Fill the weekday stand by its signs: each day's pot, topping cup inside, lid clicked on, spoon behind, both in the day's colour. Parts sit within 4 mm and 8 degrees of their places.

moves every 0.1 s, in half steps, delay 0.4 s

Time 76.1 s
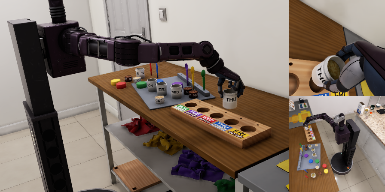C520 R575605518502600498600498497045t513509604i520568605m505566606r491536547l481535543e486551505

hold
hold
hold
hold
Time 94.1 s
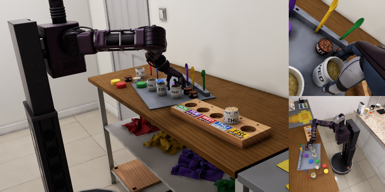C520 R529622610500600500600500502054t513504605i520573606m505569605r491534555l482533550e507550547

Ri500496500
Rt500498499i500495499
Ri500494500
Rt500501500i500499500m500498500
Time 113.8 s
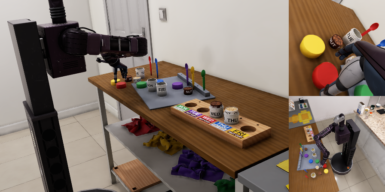C520 R454625679500600500548500587075t513495605i520583605m506583605r492534555l482533550e488567608

R500500498
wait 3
R498520498t500505500i500494500m499495500e495526495
R496540497e490550488
R498544498t500504500i500494500m500495500e488556486
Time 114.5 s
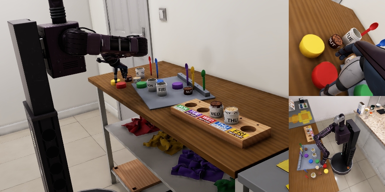C520 R454625678500600500548500587075t513495605i520583605m506583605r492534555l482533550e488567608

R498532498t500504500i500494500m500495500e489540490
R498518498t500504500i500494500m500495500e495522495
R498508500t500504500i500494500m500495500
Rt500504500i500494500m500495500
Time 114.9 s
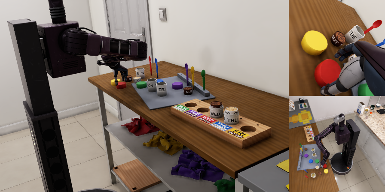C520 R454630678500600500548500587064t513500605i520577605m505578605r492534555l482533550e487574606

Rt500499500i500499500m500495500
Rm500498500
Rt500508500i499497500m500498500
Rt500517500i499493500m500496500r500500497l500500498
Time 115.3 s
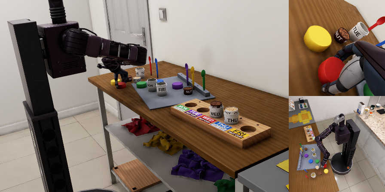C520 R454633678500600500548500587055t513503605i520570605m505571605r492534555l482533550e486577605

Rt501521499i499490500m500493499
Ri499490499m500492498l501500498
Ri499489499m500490498r500500498l501501498
Rr500500498
Rt501519498r500500498l500500498
hold
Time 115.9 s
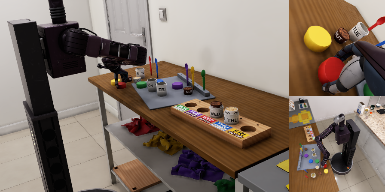C520 R454633678500600500548500587052t513505605i520570606m505571605r492534553l482533548e486577605

R500490500r500500498l500500498e500502498
R500472498e503498496
R503448492e513482494
R510426483r500501498l500501499e525458491
R525416467500502498500e543424482
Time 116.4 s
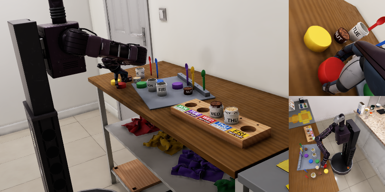C520 R454632678500600500548500587052t513505605i520569605m505570605r492534550l482533545e486577605

R540418445500506498500e553398467
R553430425498508500500e558382448
R561446414498510502500e552382433
R568460409498512500500r499501499l500501499e546416416
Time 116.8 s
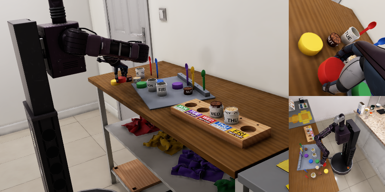C520 R457620675500600501549500587052t513505605i520569605m505570605r492535548l482534544e491570603

R570470403498514500500
R570480403498516500500
R572486403498516500500
R573492401498518500500
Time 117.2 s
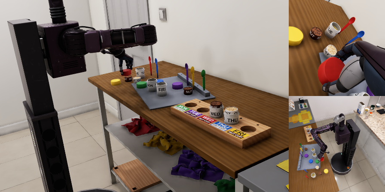C520 R469608659500600501554499584052t513505605i520569605m505570605r492535548l482534543e501549590

R570496403500518500500
R570498403500520500500
R570498403498520500500
R570498403498520500500
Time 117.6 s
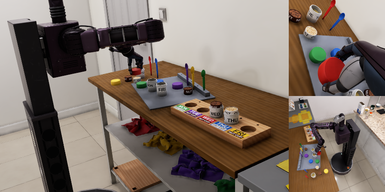C520 R483605640500600500563500578052t513505605i520569605m505570605r491536547l482535543e507545568

R570500403498520500500e470492383
R570500405498520500500
R570498405500522500500
R570498405500522500500
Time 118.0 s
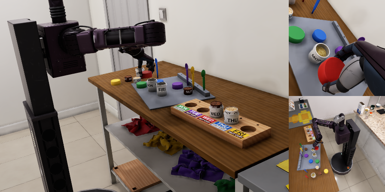C520 R498605620500600500573500568052t513505605i520569605m505570605r491536547l482535543e506545543

R570500405498522500500
R572500403498520498500
R570500405498520498500
R572498403498520500500
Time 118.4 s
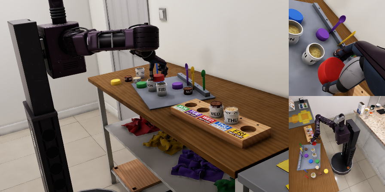C520 R512605601500600500582500557052t513505605i520569605m505570605r491536547l482535543e498545521

R570498405500520500500
R570498405500518500500
R570500405500518500500
R570500405498516500500
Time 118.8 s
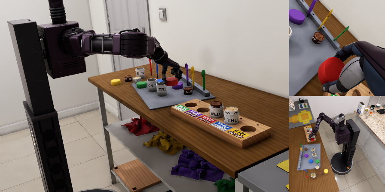C520 R529605580500600499590501544052t513505605i520569605m505570605r491536547l482535543e488547507

R572502403498516498500
R572502403498516498500
R570502405500514498500e497496495
R567504411500512500500
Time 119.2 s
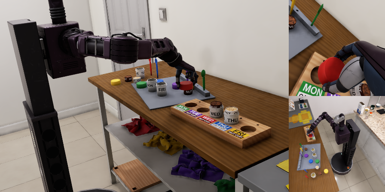C520 R541605563499600500594501534052t513505605i520569605m505570605r491536547l482535543e481549501

R562506418498508500500
R547512438498506500500
R530518462
R513518480
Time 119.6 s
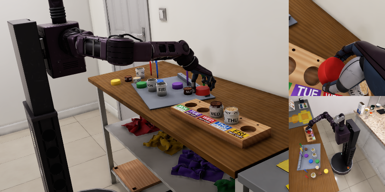C520 R556605544499600500597501525052t513505605i520569605m505570605r491536547l482535543e479548499

hold
R500502500
hold
hold
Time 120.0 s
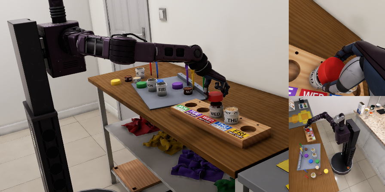C520 R563609534499600499597501523052t513505605i520569605m505570605r491536547l482535543e481549501

hold
hold
R497498504
R497498506
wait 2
R498498502
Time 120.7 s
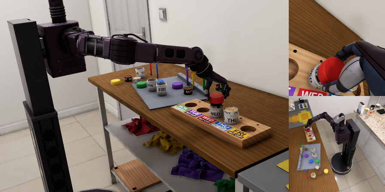C520 R563609534499600499597501523052t513505605i520569605m505570605r491536547l482535543e482549501

hold
R498500502t501523498i499488499m500489498
R498510500t502535493i499482497m500484496
R498524500502500498500t502537492i498481497m500483496
R498532500t503538491i498480496m500481495
R498536502
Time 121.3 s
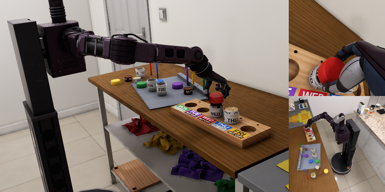C520 R563609534499600499597501523052t513505605i520569605m505570605r491536547l482535543e482549501

R498534502
R498532502
R496532501
R498532500
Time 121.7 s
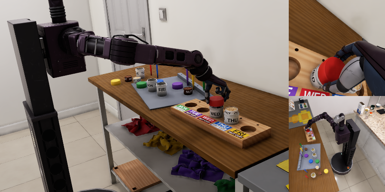C520 R563614534500600500597500523051t512506605i521569605m505570605r491536547l482535543e482550502

R498532500
R498530500
hold
hold
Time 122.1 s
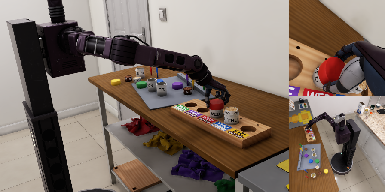C520 R563616534502600501597498522051t512505604i521568605m505570605r491536547l482535543e483550503

R496522499t502520498i499491499m500491499
R496516499t500501500i500500501m500500501
R498510500t500498500i500502500m500502500
R498500500t500496500i500503500m500503500
R496482501t500491500i499510500m500509500r500500501l500500501
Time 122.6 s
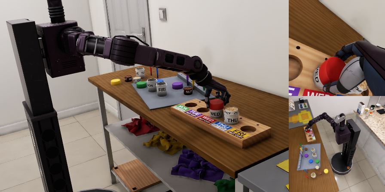C520 R563617534502600501597498522051t511505604i521568605m505569604r491536547l482535543e483551503

R493468507t501491500i499514500m500511501r500497503l500498504
R486464524500498500500t501496500i499509500m500508500r500499505l500499503
R475466545500496500500t501501500r500499503l501499505
R459476573500492500500r500500502
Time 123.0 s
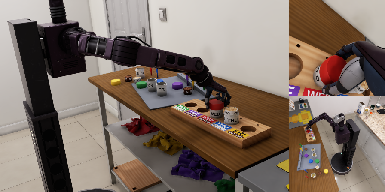C520 R563617534500600500597500523062t511499604i521573605m505574605r491536547l482535543e483551502

R446484595500488500500r500501503l501499503
R436492608500484500500r500501503
R436496610500484502500r500500502
R438496610500482502500r500500501l500500501
